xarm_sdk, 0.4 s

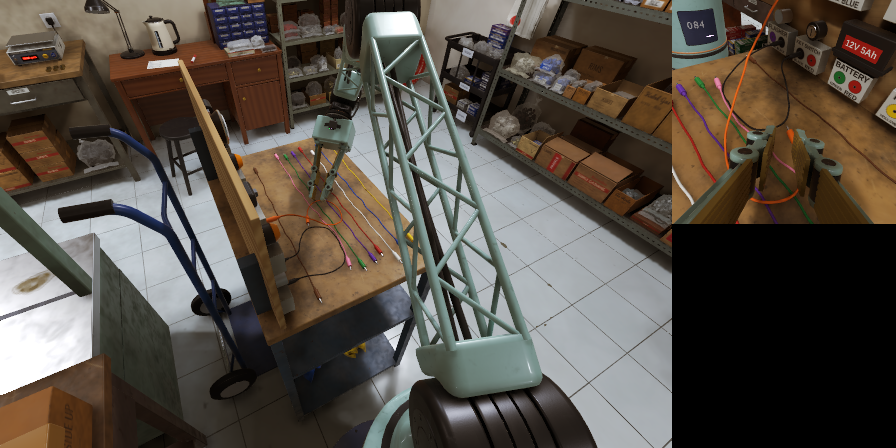R 756 -126 924, -56 57 -60, 71 70 0, 24. Camera 51 173 1585, 61 -31 -73, -46 -89 0
arm.set_servo_cartesian([755.8, -126.3, 923.7, 179.9, -53.3, 134.8])
arm.set_gripper_position(114)

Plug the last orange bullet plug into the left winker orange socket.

arm.set_servo_cartesian([755.4, -108.7, 913.7, 179.8, -57.6, 149.9])
